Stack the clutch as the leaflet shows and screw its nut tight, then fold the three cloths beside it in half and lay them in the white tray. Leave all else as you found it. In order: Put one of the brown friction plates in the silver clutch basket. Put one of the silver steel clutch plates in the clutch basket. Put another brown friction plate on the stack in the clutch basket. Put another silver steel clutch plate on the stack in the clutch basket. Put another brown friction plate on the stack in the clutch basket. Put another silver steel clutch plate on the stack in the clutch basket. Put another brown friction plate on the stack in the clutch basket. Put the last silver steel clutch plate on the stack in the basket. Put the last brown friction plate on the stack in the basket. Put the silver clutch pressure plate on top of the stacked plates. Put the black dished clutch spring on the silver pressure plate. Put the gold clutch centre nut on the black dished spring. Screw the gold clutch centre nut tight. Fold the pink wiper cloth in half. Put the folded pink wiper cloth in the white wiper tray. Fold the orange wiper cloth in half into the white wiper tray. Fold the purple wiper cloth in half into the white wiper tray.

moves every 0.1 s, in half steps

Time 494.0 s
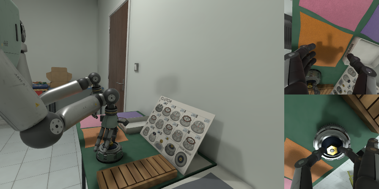C511 R461597414501600499470500405037t500472645i523598633m500527646r477597634e428549341 L432583480518598509571480567086t500552645i523450646m500449646r477449647e356558421

R500498498500438500500r500506495
R498498498502410500500i500502498
R498498498502402500500
R498498498500402500500
R500500498500400500500i500502498
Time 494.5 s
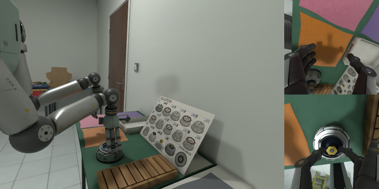C511 R461597414501600500547500412037t500472645i523600631m500527646r477602630e422552339 L432583480518598509571480567086t500552645i523450646m500449646r477449647e356558421

R500500498500400500500i500503497
R500498498500400500500
R498498498502402500500
R498498498502402500500
R498500496500400500500
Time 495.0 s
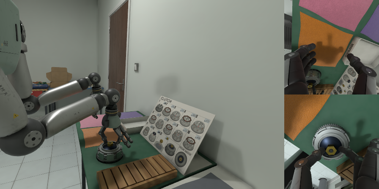C511 R461597414500600501599500487037t500472645i523600631m500527646r477602630e416554338 L432583480518598509571480567086t500552645i523450646m500449646r477449647e356558421

R500498498500402500500
R500500498500402500500
R500500498502402500500
R498498498502402502500
R498498498500402500500
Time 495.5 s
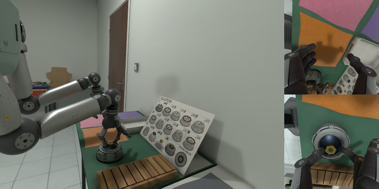C511 R461597414499600501568500573037t500472645i523600631m500527646r477602630e411555341 L432583480518598509571480567086t500552645i523450646m500449646r477449647e356558421

R500498498500402500500e502500506
R500498498500400500500
R500498498500402500500e504498502
R498498498502400500500
R500498498502400500500e504498500
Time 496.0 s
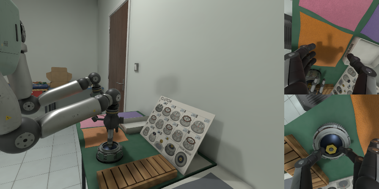C511 R461597414499600500480500598037t500472645i523600631m500527646r477602630e410554342 L432583480518598509571480567086t500552645i523450646m500449646r477449647e356558421

R498500498500402500500
R500500498500422500500e508500500
R498498498500462500500
R500498498
hold
